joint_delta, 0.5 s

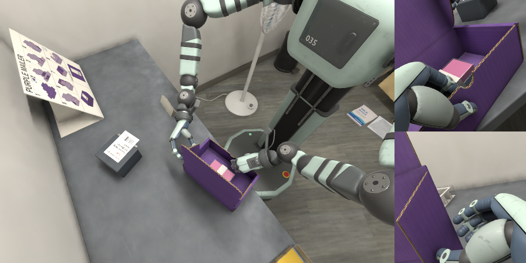R joints 70 36 53 83 -34 0 -25, 536 -40 916, 0 94 -35, 100 0 1, 32, tips 12 17 104, 18 67 106, 3 58 106, -11 58 102. L joints 80 24 24 114 -39 51 -58, 382 51 826, 4 -42 -90, -99 12 -10, 0, tips 15 -36 103, 17 -46 104, 3 -41 104, -10 -37 100. Torso joints 831. Base. Camera 651 198 1510, -27 -42 -86, -85 53 0

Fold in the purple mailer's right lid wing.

R497486505483504501507489t500507500m500489499r500491500 L501500500500502499501500t502465475i500521488m501511493r500502499 B500500500
